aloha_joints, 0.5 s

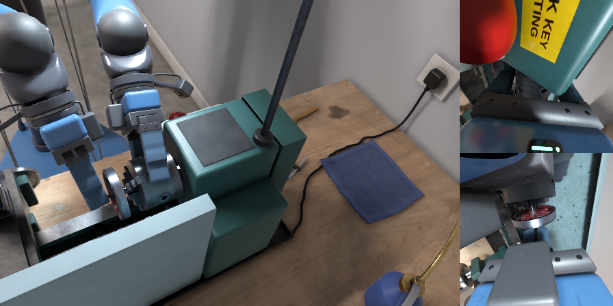R joints -19 35 70 -6 -65 -73, 747 -10 200, 64 11 -76, 77 0 64, 9. L joints -12 23 81 -3 -49 -81, 744 77 199, 82 -14 -56, 57 0 82, 81. Torso joints 819. Camera 1053 -46 682, -48 41 -78, 50 85 14
[-0.217, 0.407, 1.420, -0.047, -0.852, -1.412, 0.86, -0.332, 0.614, 1.222, -0.111, -1.142, -1.267, 0.10, 0.819]

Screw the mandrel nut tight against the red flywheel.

[-0.217, 0.408, 1.419, -0.047, -0.854, -1.422, 0.76, -0.300, 0.728, 1.088, 0.000, -1.285, -1.312, 0.00, 0.818]
